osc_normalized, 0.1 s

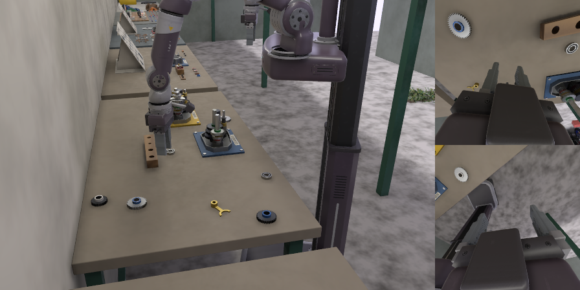R 240 -433 311, 0 0 -100, 0 -100 0, 94. L 425 347 122, -1 -2 -100, -1 -100 2, 38. Base. Camera 61 1400 648, 17 -89 -43, -98 -18 -1

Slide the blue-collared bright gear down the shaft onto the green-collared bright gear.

[0.000, 0.002, 0.001, 0.000, 0.000, 0.000, -1.00, 0.051, 0.138, -0.033, -0.001, 0.001, 0.036, 0.20, 0.000, 0.000, 0.000]
